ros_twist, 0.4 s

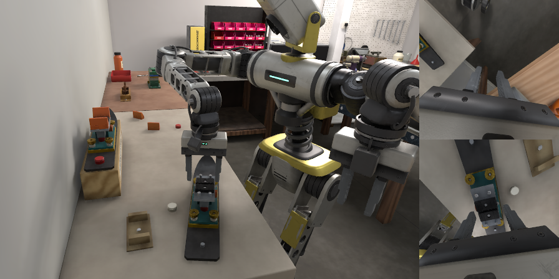R 410 38 109, 0 0 -100, 79 -61 0, 62. L 334 389 216, -1 0 -100, -21 98 0, 34. Base. Camera 786 555 514, -55 -72 -42, -81 59 3

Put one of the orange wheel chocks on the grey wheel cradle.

right_twist: {linear: {x: -0.053, y: -0.231, z: 0.028}, angular: {x: 0.00, y: -0.01, z: 0.02}}
right_gripper: {position: 0.062}
left_twist: {linear: {x: 0.000, y: 0.000, z: 0.000}, angular: {x: 0.00, y: 0.00, z: 0.00}}
left_gripper: {position: 0.034}
cmd_vel: {linear: {x: 0.000, y: 0.000}, angular: {z: 0.000}}
